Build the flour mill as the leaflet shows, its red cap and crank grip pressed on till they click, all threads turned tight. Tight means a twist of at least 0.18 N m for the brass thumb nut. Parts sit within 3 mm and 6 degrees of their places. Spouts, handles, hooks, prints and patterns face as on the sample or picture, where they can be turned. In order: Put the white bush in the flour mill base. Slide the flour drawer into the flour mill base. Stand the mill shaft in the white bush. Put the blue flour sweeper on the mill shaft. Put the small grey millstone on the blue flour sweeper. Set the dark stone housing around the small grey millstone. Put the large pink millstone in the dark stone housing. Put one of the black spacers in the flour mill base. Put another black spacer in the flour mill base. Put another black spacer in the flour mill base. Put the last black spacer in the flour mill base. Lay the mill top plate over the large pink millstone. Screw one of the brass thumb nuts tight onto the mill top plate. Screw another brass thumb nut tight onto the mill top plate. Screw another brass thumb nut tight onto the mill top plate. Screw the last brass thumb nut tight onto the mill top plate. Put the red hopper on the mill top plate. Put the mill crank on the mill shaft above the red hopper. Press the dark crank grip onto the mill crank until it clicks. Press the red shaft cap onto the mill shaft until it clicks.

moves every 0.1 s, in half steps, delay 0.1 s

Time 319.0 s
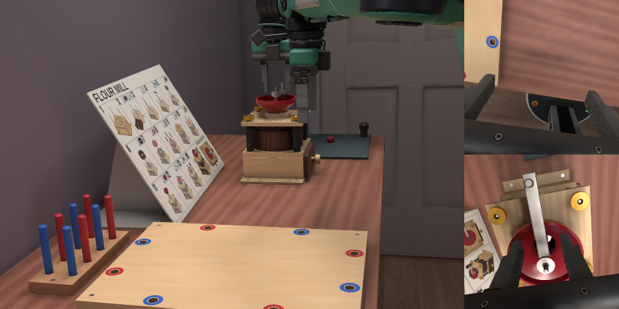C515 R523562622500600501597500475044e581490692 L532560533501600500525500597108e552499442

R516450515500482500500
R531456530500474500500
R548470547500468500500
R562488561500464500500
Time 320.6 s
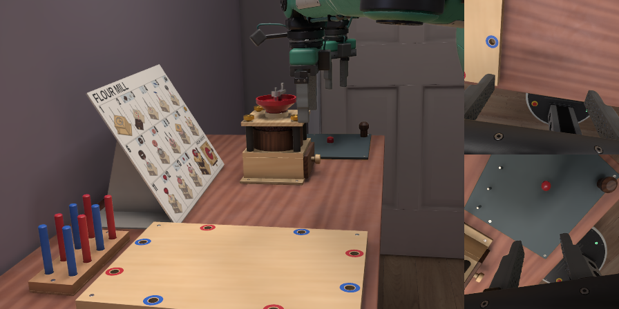C515 R569570667499600501584500555044e639504728 L532560533501600500525500597108e552499442

R565554560500470500500
R563558559501472498500
R560560556501474498500
R552556548500476500500
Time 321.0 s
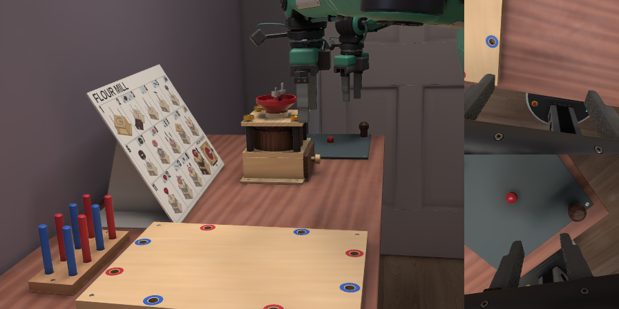C515 R583582681499600501570500572044e660511730 L532560533501600500525500597108e552500442

R542548540500480500500
R528532526500486500500
R518520516502490501500
R509508506
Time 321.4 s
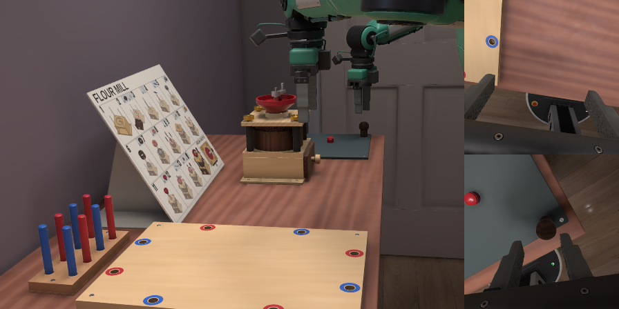C515 R591592690500600500558500581044e673515729 L532560533501600500525500597108e552500442

hold
R501498498
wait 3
R501498498
R499498497
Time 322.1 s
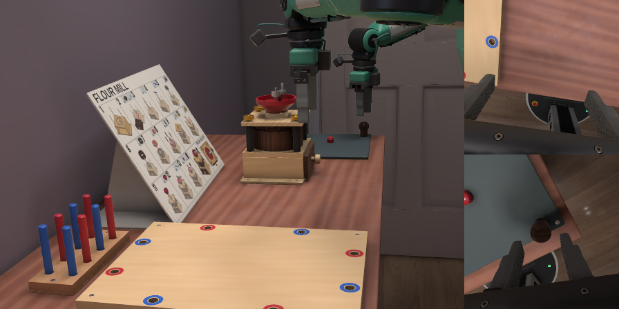C515 R592594691499600501557500582044e674515728 L532560533501600500525500597108e552500442

hold
hold
hold
R503510497
